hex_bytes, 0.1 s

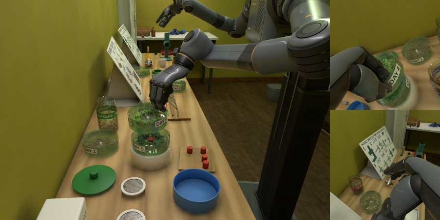R -25 137 1441, -57 82 -7, -14 -1 99, 96, tips 17 -13 122, 29 106 123, 6 107 125, -18 107 121. L -13 309 689, -9 99 -5, 80 11 59, 0, tips 17 -40 123, 24 -55 125, 6 -52 123, -13 -54 121. Base. Camera 1273, 0 43 90, 100 -1 0

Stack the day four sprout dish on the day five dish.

8008008008008008000008008008008008008008008008008008008007C780482C8077FE7C9FFF800800800800800800800800800800800800800800800
